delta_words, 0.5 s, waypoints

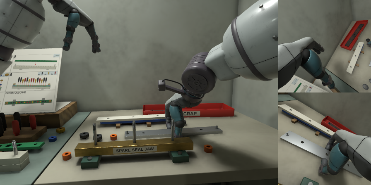R 106 244 533, -10 99 2, -6 -2 100, 21, tips 24 28 133, 25 86 135, 8 54 91. L -216 -70 660, 0 100 0, -53 0 -85, 119, tips 21 14 152, 30 -130 154, 6 -130 154. Base. Camera 242, -1 17 98, 100 3 0

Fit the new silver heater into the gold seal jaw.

R up 49 tipaway 0 close 16t501514496i502486495m500500492 L right 0 B500500500
